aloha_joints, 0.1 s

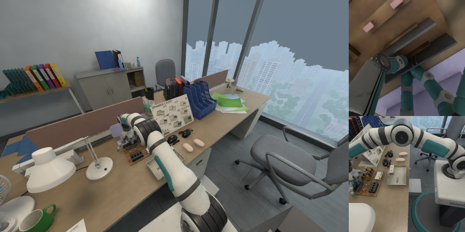R joints -9 60 58 0 61 5, 759 108 793, 2 0 -100, 100 6 2, 9, tips 0 -12 147, 113 -36 129, 8 11 147, -8 11 147, -108 -36 133. Torso joints 589. Base. Camera 18 142 1550, 68 -42 -60, -52 -85 0
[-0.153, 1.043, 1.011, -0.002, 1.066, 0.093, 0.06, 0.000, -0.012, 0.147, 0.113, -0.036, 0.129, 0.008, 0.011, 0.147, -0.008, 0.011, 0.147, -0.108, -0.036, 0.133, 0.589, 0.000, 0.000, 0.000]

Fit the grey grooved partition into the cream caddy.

[-0.153, 1.043, 1.011, -0.002, 1.066, 0.093, 0.00, 0.000, -0.006, 0.147, 0.113, -0.036, 0.129, 0.004, 0.006, 0.147, -0.004, 0.006, 0.147, -0.112, -0.037, 0.129, 0.589, 0.000, 0.000, 0.000]
